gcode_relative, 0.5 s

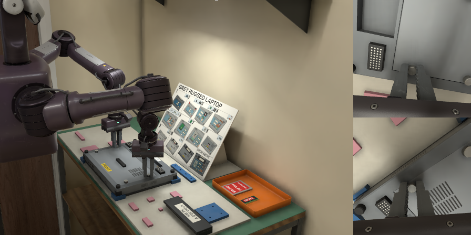R 446 -68 842, 0 0 -100, -89 45 0, 12. L 424 213 844, 0 0 -100, -98 -20 0, 11. Base. Camera -71 -1274 1564, 43 83 -36, 89 -46 1

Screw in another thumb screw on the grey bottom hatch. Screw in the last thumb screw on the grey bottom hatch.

T1 G91 G1 X0.1 Y-0.1 Z0.0 A0.3 B0.1 C-52.4 S7.0
T2 G91 G1 X0.0 Y0.4 Z0.1 A-0.1 B0.0 C-50.1 S7.2
